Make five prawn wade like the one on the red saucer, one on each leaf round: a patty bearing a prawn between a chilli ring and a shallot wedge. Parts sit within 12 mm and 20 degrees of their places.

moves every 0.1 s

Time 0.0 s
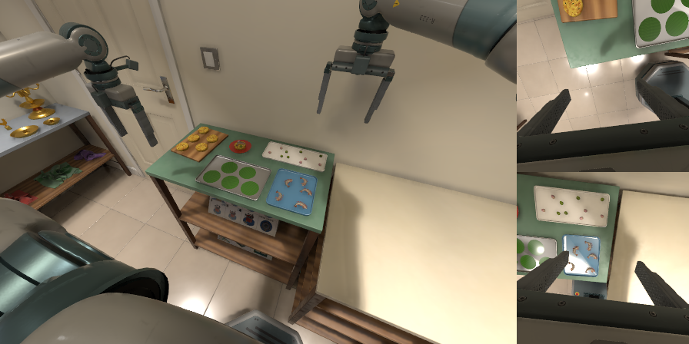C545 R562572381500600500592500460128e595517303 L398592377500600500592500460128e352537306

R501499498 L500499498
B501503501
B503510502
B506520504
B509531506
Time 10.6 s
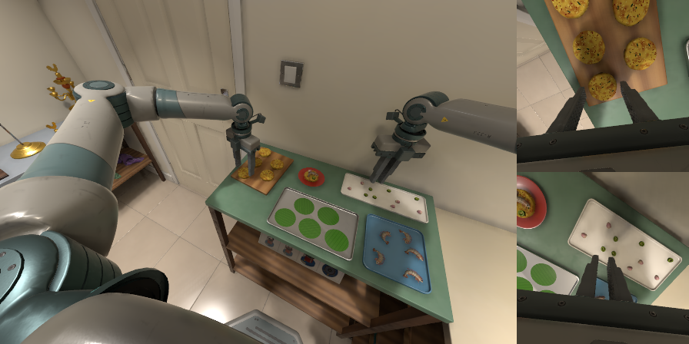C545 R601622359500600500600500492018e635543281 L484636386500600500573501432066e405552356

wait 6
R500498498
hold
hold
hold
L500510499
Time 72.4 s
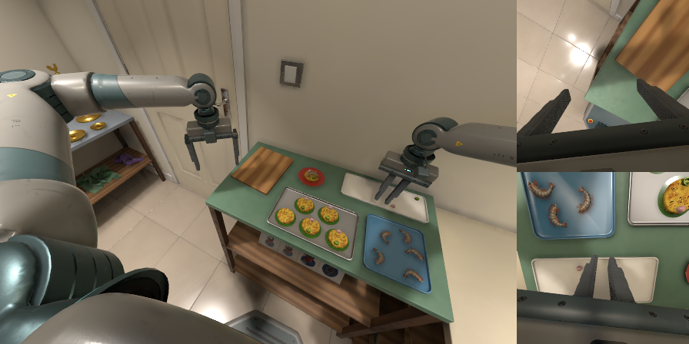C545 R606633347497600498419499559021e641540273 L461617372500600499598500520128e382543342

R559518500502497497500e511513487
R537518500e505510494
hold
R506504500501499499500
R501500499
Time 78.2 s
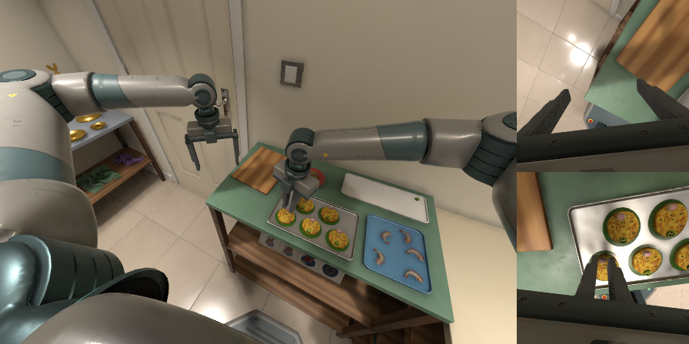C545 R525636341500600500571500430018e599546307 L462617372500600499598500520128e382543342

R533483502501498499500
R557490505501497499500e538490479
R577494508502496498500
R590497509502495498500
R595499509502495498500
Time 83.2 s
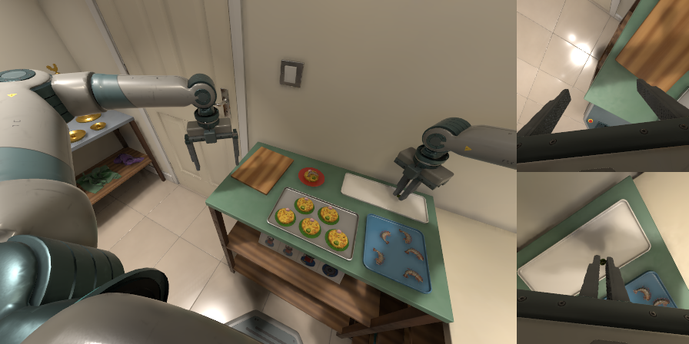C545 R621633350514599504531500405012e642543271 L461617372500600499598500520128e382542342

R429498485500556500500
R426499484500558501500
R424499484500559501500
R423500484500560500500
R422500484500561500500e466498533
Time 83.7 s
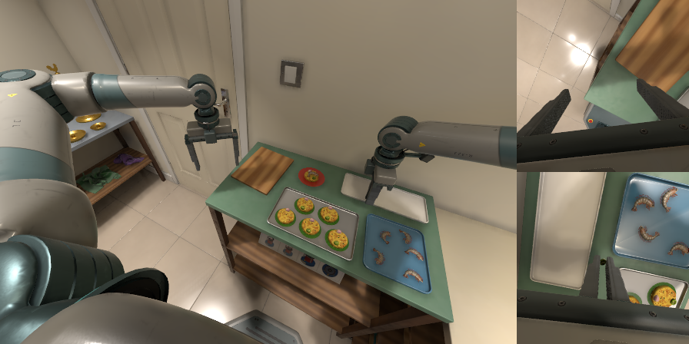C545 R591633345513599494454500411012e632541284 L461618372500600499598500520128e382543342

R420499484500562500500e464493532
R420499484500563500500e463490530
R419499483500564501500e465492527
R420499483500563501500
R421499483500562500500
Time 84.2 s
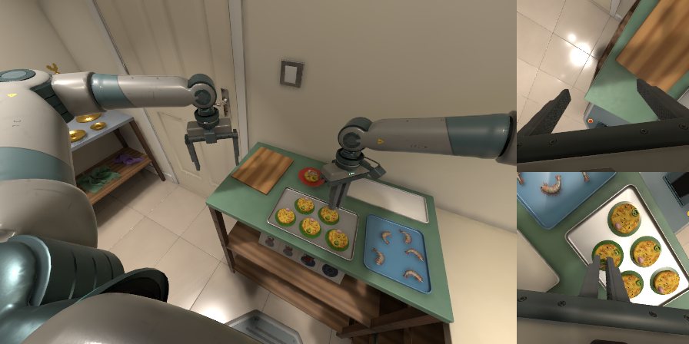C545 R563633339505599487405500469012e618537295 L461617372500600499598500520128e382542342

R422499484500562500500
R422499484500561500500
R423499484500560501500
R432503486500554501500
R444508488500545501500e468496515
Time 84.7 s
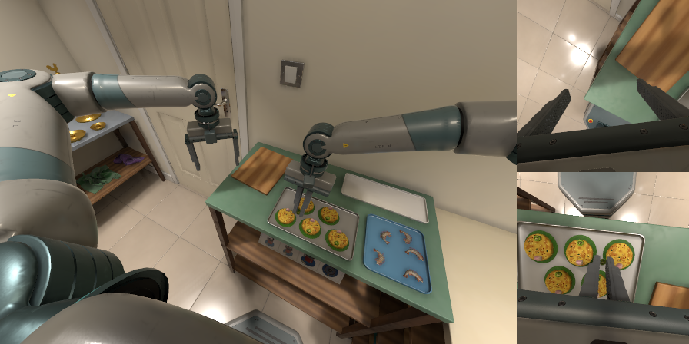C545 R529633333493599488417500556012e604535304 L462618372500600499598500520128e382542342

R463508491500530501500
hold
R493501497500507500500
hold
R500500498500501500500
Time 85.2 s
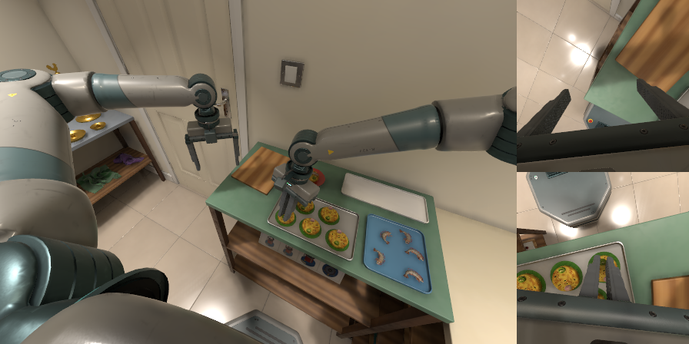C545 R519635331490599491435500576012e597533306 L462617372500600499598500520128e382542343

hold
hold
R501508499
R501514499
R501514499
R500508499501500500504
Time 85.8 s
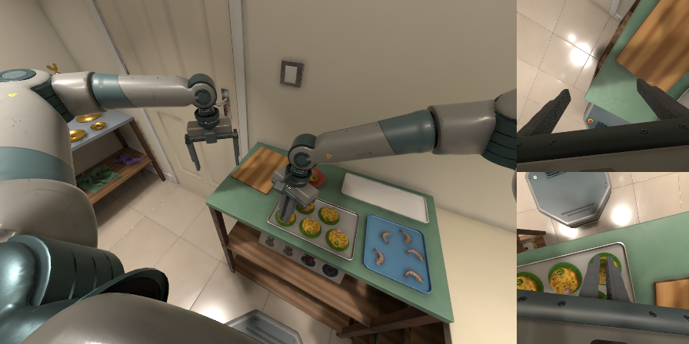C545 R519639331490599490435501576012e597536307 L462617372500600499598500520128e382542342

hold
hold
hold
R501497499
R501488499
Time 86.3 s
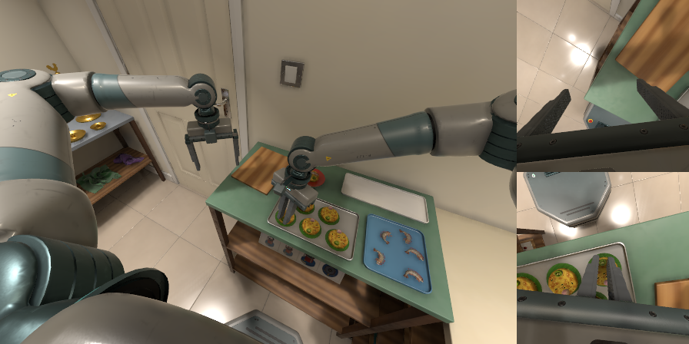C545 R519640331490599491435500576016e597536307 L462617372500600499598500520128e382542342

R503480498
R513478492500499500500
R528483485501498499500
R551490475502497498500
R569495467502497497503
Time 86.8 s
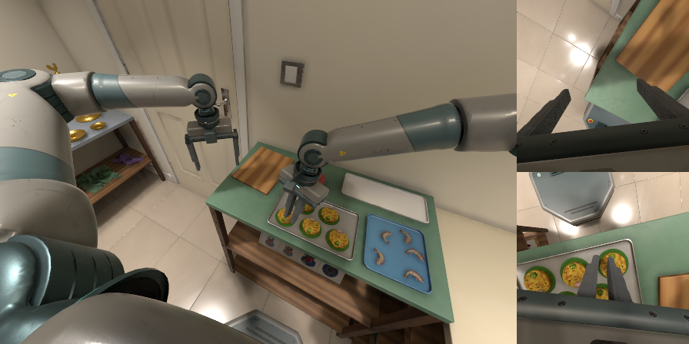C545 R527633327491599492434500575016e604531302 L462617372500600499598500520128e383542342

R580498462503496497500e563487456
R584499459503496496500e564488450
R585500458503496496500e563490444
R585500458503495496500e561492438
R585500458503495496500
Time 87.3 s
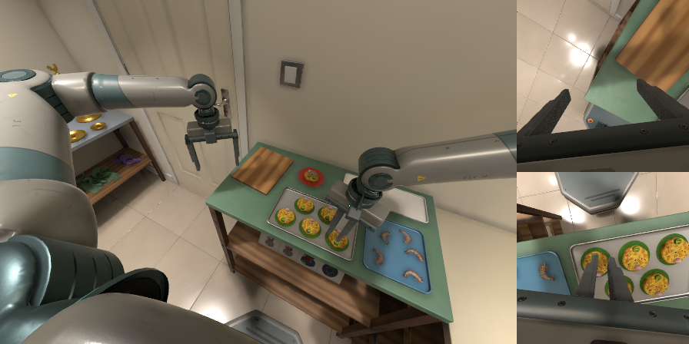C545 R559633313495600496430499571019e630526282 L461618372500600499598500520128e382543343

R583501459503495496500
R572510464e551519433
R558518470502497497500e539528446
R537518481e524526467
R519511490
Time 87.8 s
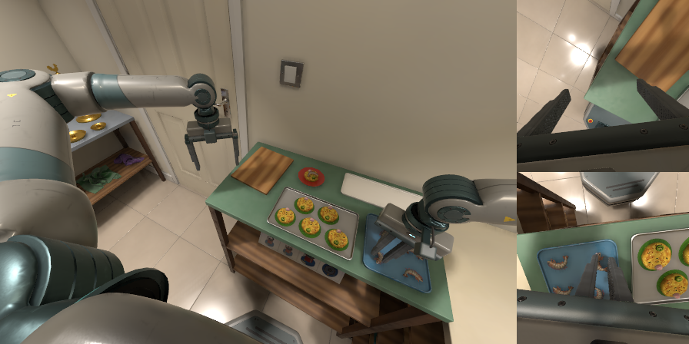C545 R585637301498600500426499567019e649532257 L461617373500600500598500520128e382543343

hold
R501501498
hold
hold
hold
hold
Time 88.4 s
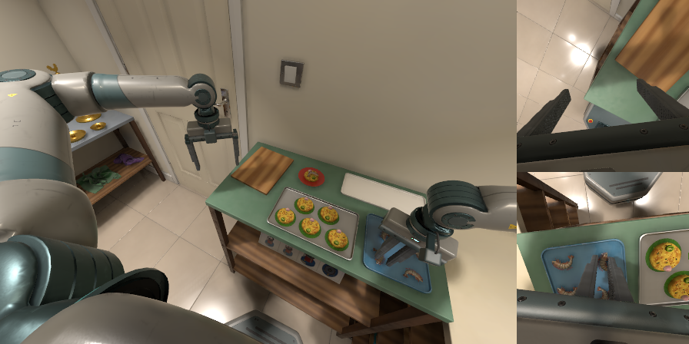C545 R588639299500600500426500567019e650533256 L461617373500600499598500520128e382542343

R501499499
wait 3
R500505499
R500510499
R499514499
R500514499e501515504
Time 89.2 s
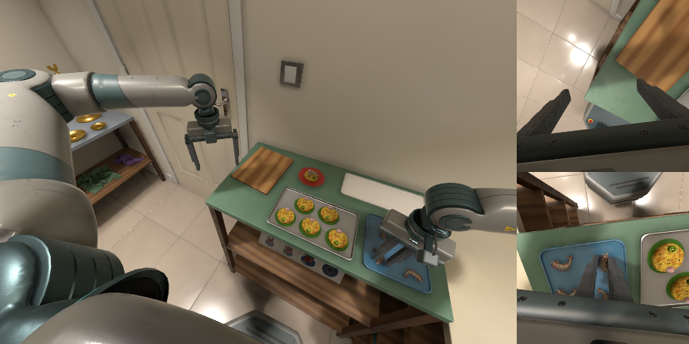C545 R588640299500600500426500567019e651535256 L461617373500600499598500520128e382542343

R500510499e500514503
R500505499500500500493e501510501
hold
hold
hold
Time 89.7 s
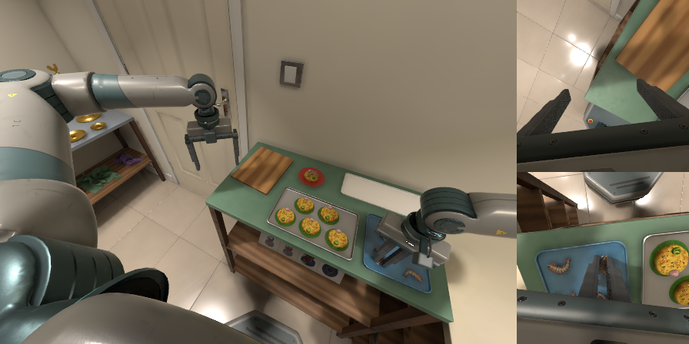C545 R588644299500600500426500567013e651538257 L461617373500600499598500520128e382542343

hold
R500499499
R500497499
R500488499
R499479500500498500500
R493472504500488500500
R484471509500475500500e489480514
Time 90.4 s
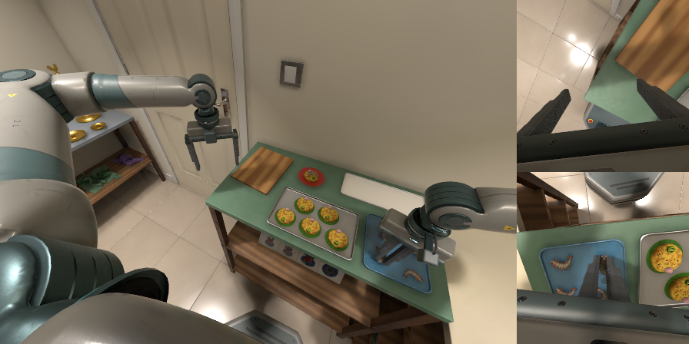C545 R587639300500600500424500565013e651535256 L461617373500600499598500520128e382542343

R472478518500456500500e481483530
R462487524500440500500e473488543
R455495528500429500500e466493551
R453499529500426500500e463497552
R459504525500434501500e467502544
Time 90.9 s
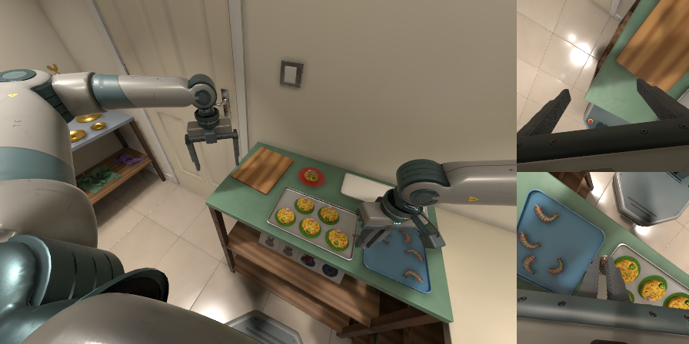C545 R573634309501600499400500493013e640530271 L461618373500600499598500520128e382543343

R467508520501447501500
R480508512501467501500
R490505505501483501500
hold
hold
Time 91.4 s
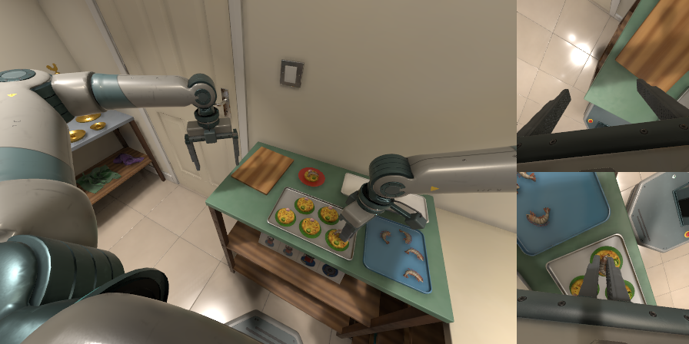C545 R565636314500600500415500447013e634532280 L461617372500600499598500520128e382542342

hold
hold
R500508499
R501515499
R501515498
R501509499500500500503
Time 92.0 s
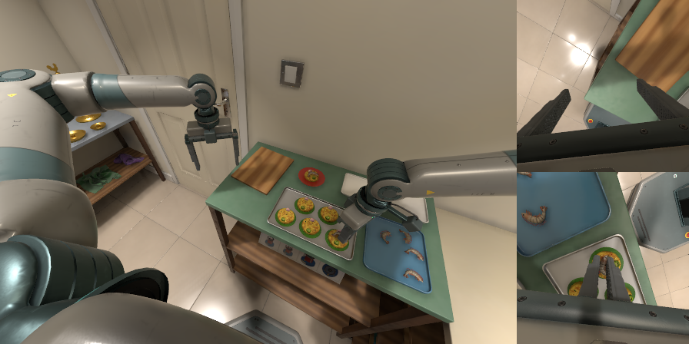C545 R565639314500600500415500447013e634534281 L461617372500600499598500520128e382542343

hold
R500500499
hold
R500497498
R500488498
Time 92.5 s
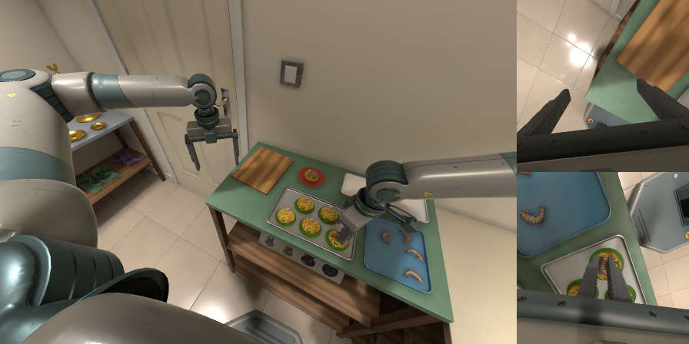C545 R565640314500600500415500447016e633535281 L461617372500600499598500520128e382542343

R502479498
R511478493500498500500e507485487
R524483486500497500500e516486476
R541490475500495500500
R556495467500493500503
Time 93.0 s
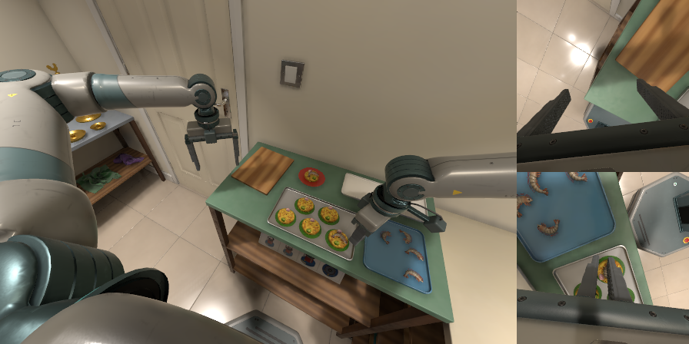C545 R573634310500600500417500444016e639530274 L462618372500600499598500520128e382542342

R565498461500492500500
R568499460500491500500e542505425
R568500459500491500500e538511421
R567501460500492499500e535520417
R559510465500493499500
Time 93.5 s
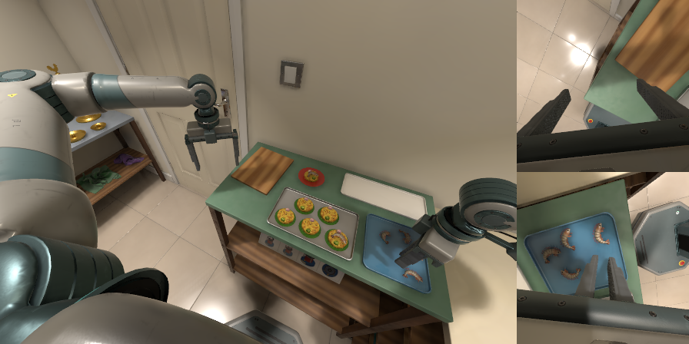C545 R597634297499600500424500435019e655533244 L461618373500600499598500520128e382543343

R547519471500494499500
R529518481
hold
R505504497
hold
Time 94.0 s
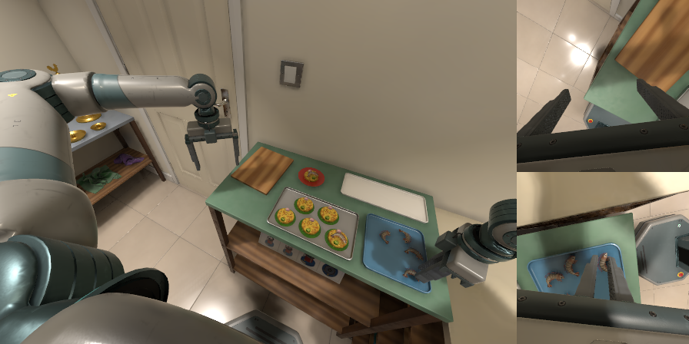C545 R609639289500600500427500431019e660540229 L461617373500600499598500520128e382543343

hold
hold
R499504499
R499509499
R499513499
R500513499e500513504
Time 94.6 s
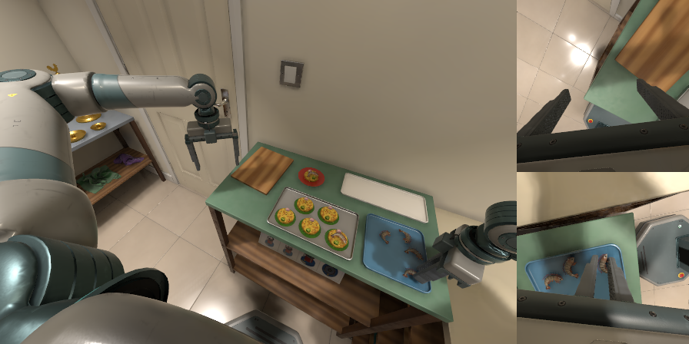C545 R609641289500600500427500432019e660541230 L461617373500600499598500520128e382543343

R500509499
R500505499500500500493
hold
hold
hold
hold
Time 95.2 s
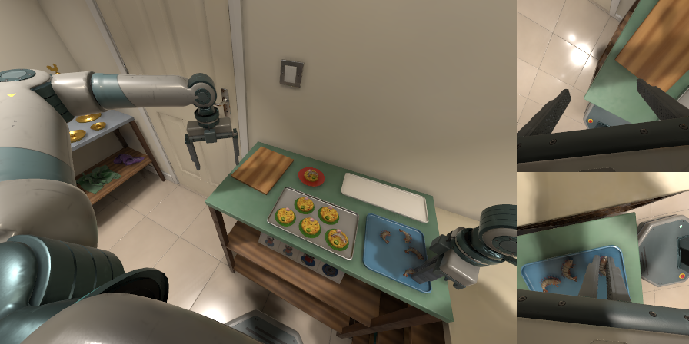C545 R609643289500600500427500431013e661543230 L461617373500600499598500520128e382542343

hold
R500497499
R500489499
R498479501
R488471511500502500500
R476470524500503500500e489481536
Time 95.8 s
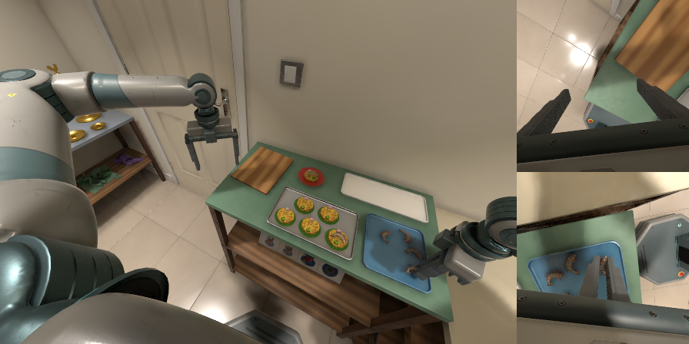C545 R608638290500600500427500432013e660541230 L461617373500600499598500520128e382542343

R458478542499505500500e481481564
R443487558500507500500e469485587
R433495567500508500500e459492598
R429498571500509500500e450495598
R427499572500509501500e444499592
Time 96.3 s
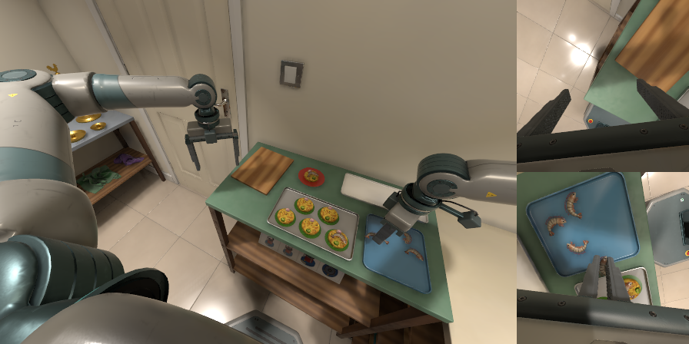C545 R585633315501600499420500440013e648536261 L461618373500600499598500520128e382542343

R429500570501509501500e441504583
R438504561501508501500e446508568
R451509547501506500500e456511551
R470509529e470509532
R485505514
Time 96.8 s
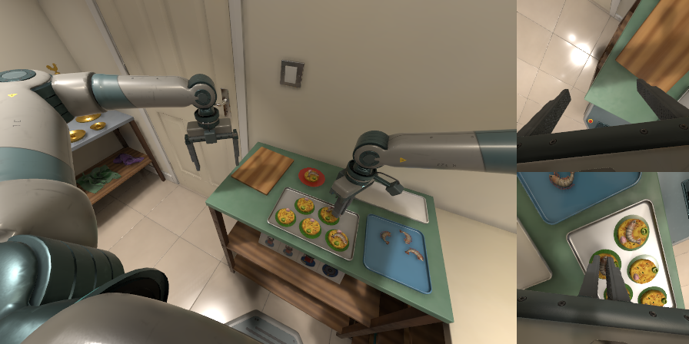C545 R564636335501600499415500447013e628538287 L461618372500600499598500520128e382542342

hold
hold
hold
hold
R500508500
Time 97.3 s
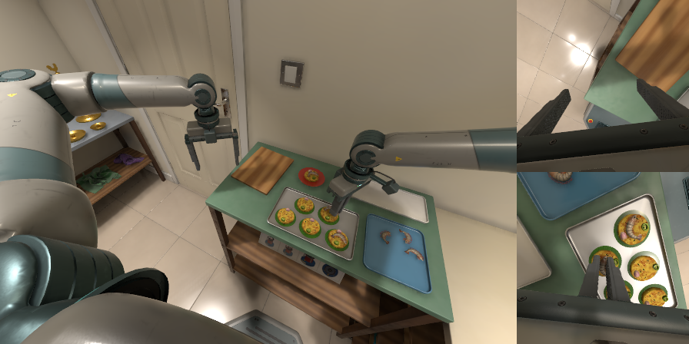C545 R563636336500600499415500447013e627538289 L461617372500600499598500520128e382542343

R501515500501500501500
R501515499
R501509499501500500503
hold
hold
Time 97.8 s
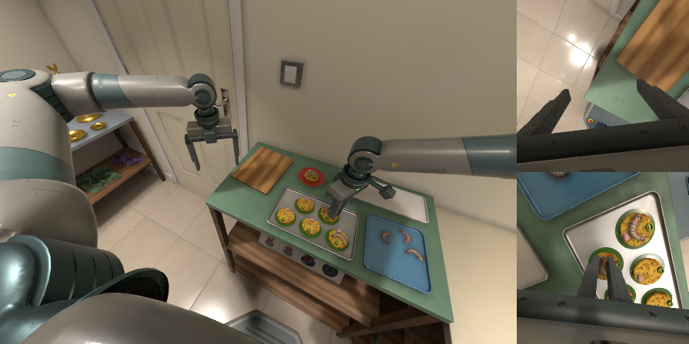C545 R563640336500600500415500447016e627541289 L461617372500600499598500520128e382542342

hold
R501497499
R501488499
R502479498500499500500
R510478495500490500500
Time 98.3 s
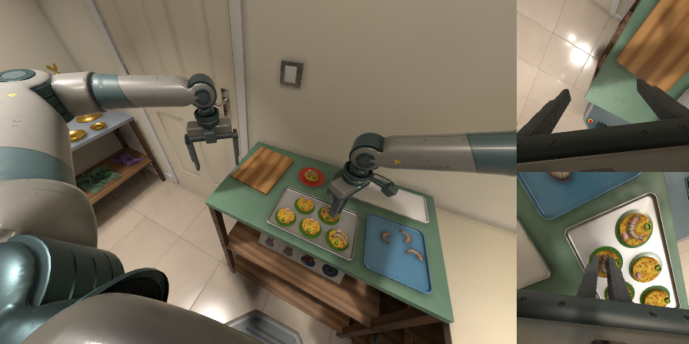C545 R563638336500600500415500447016e627539288 L461617372500600499598500520128e382542342

R520482490500479500500
R536489485500463501500
R549495480500450501503e533500464
R557498477500441500500
R559499475500438500500
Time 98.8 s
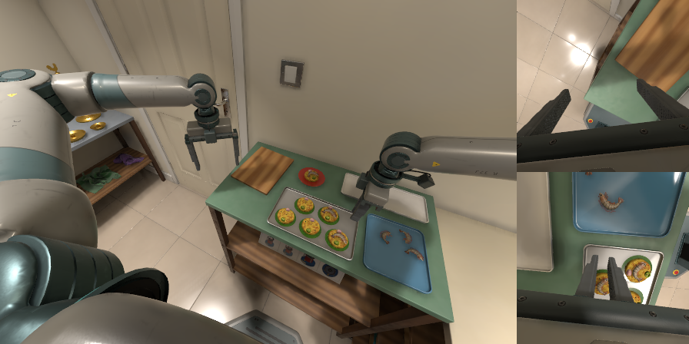C545 R579633330500600500458500409019e637537277 L461617372500600499598500520128e382542342

R558499475500437500500
R558500475500438500500e529504456
R551508478500445499500
R543517482500455499500
R528519488500469499500
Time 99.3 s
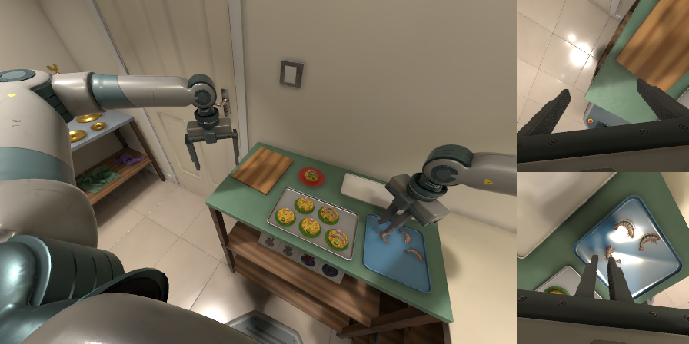C545 R598635323500600500527501404019e649540260 L461617373500600500598500520128e382543343

R516513493
hold
hold
hold
hold
R500504499
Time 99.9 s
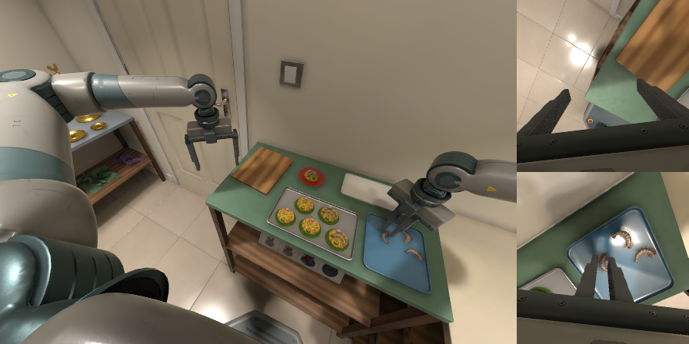C545 R603639321500600500541500409019e651542257 L461617373500600499598500520128e382543343

R499509499
R499513499
R500513499
R500510499
R500505499500500500493
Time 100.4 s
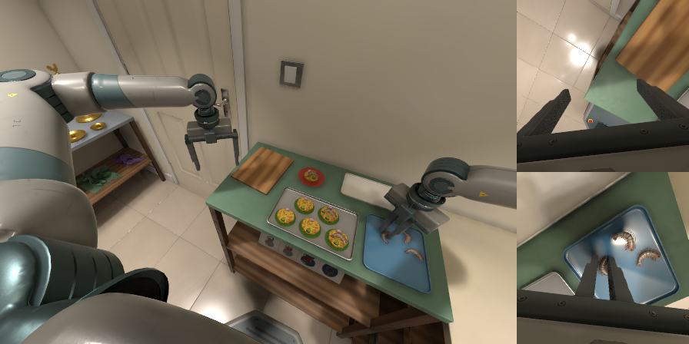C545 R602644321500600500541500409019e651544258 L461617372500600499598500520128e382543343

hold
hold
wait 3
R500497499
R500489499
R497479499500501500500
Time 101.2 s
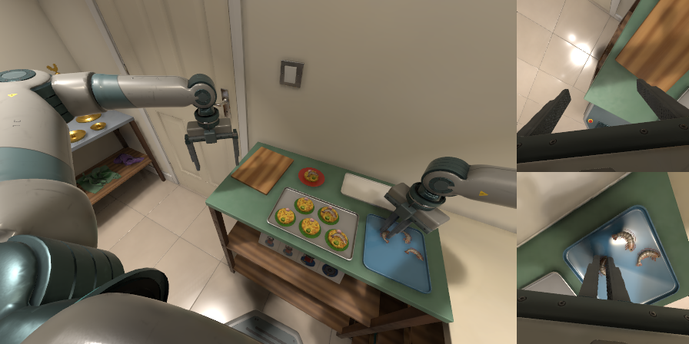C545 R602642321500600500541500409013e651544258 L461617372500600499598500520128e382542343

R486471499500510500500
R471470500500521500500e490483515
R453478502500534500500e482485529
R439487503500544501500e474488540
R430495504500550501500
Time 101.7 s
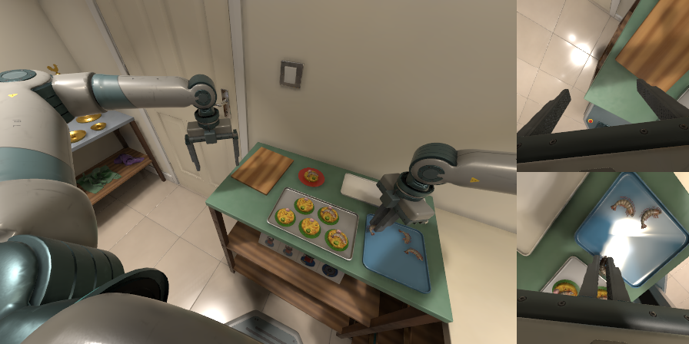C545 R587634322500600500505500400013e647538265 L461618373500600499598500520128e382543343

R427498504500553500500
R425499504500555500500
R424499503500556500500
R424500503501556501500e452500550
R432504502501550501500e454501544
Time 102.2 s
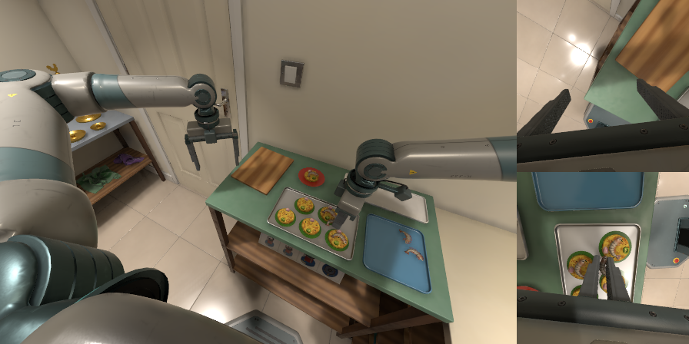C545 R560633324501600500441500419013e630537285 L461617372500600499598500520128e382542343

R443509502501542501500
R463508501500528501500
R480505500500516501500
hold
R499500498
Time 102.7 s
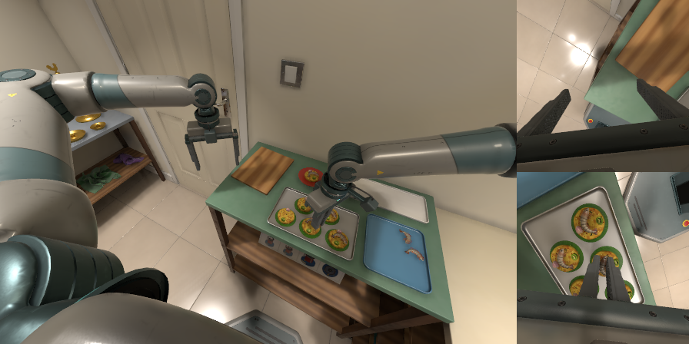C545 R545636324500600500415500448013e619538294 L462617372500600499598500520128e382542342

hold
hold
R500508499
R500514499
R500514499
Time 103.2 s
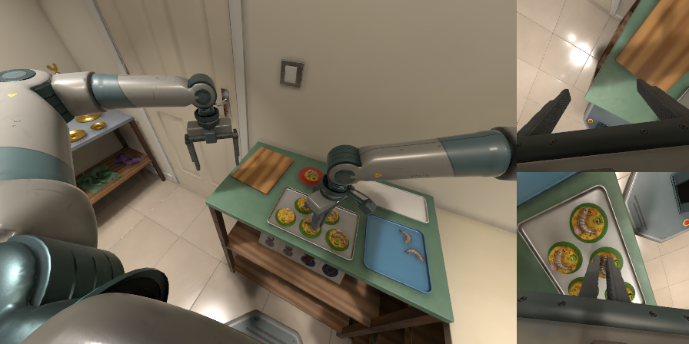C545 R545639324500600500415500448013e619540295 L461617372500600499598500520128e382542343

R500509499500500500503
hold
hold
R501499498
R501497499
R501488499
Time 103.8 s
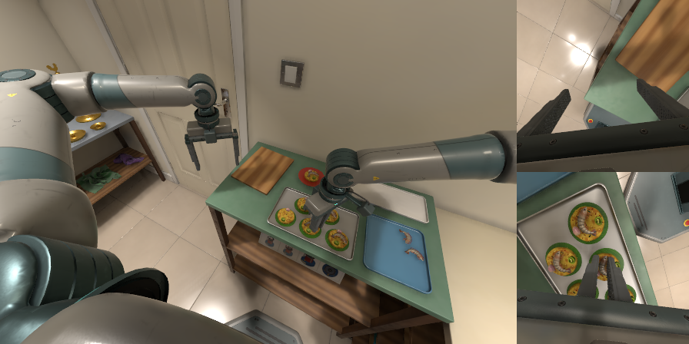C545 R545640324500600500415500448016e619541295 L461617372500600499598500520128e382542342

R503479499
R514478497500506500500
R530483494500513500500
R553490491500524500500e537492466
R572495489500532500503
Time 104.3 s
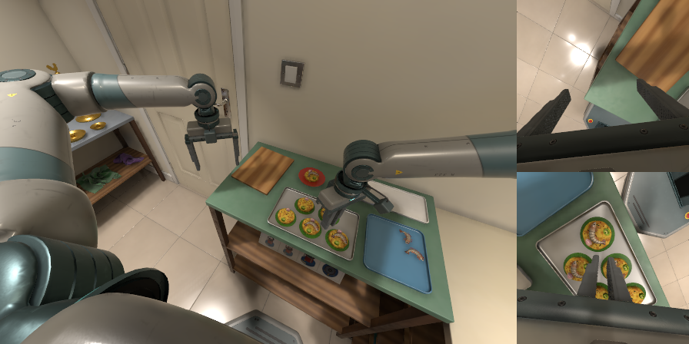C545 R556634323500600500407500462016e626537289 L462617372500600499598500520128e382542342

R584498488500538500500
R588499486500540500500
R589499486500541499500e547503437
R590499486500541499500e542501435
R590499486500541499500e536502437
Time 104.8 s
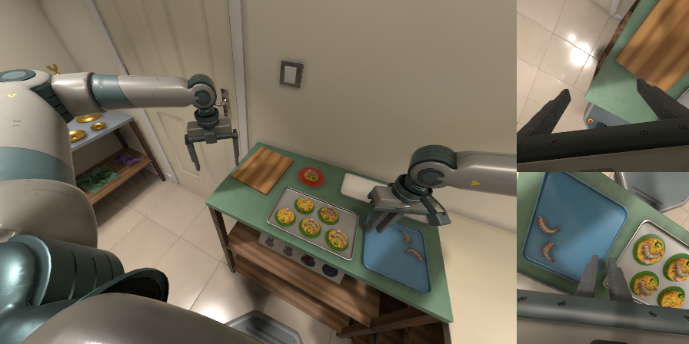C545 R590633319499600500401499517019e646537265 L461618372500600499598500520128e382542343

R588501487500539499500e531505440
R577510488500534499500e523511453
R561518490500527499500e515514468
R538518493500517499500e508511483
R519512496500509499500
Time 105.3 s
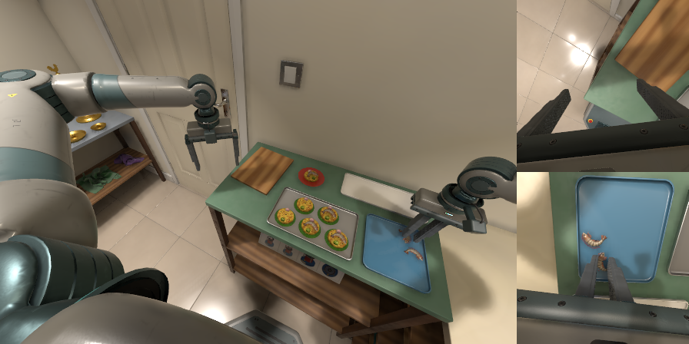C545 R616638315500600500416500554019e656541246 L461617373500600500598500520128e381543343

hold
hold
R500499499
hold
R500501499
R499506499
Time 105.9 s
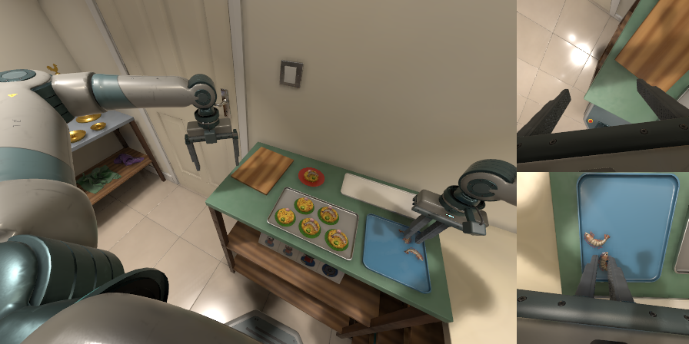C545 R617639315500600500417500555019e656541245 L461618373500600499598500520128e382543343

R499511499
R499514499
R499512499
hold
R500503499500500500493
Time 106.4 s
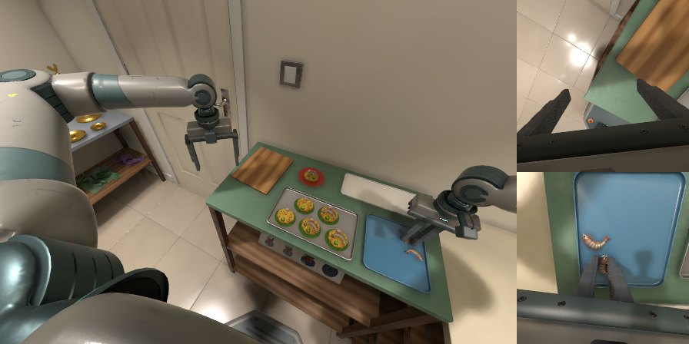C545 R617644315500600500417500555019e656544246 L461618373500600499598500520128e382543343

hold
hold
hold
hold
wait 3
R500493499
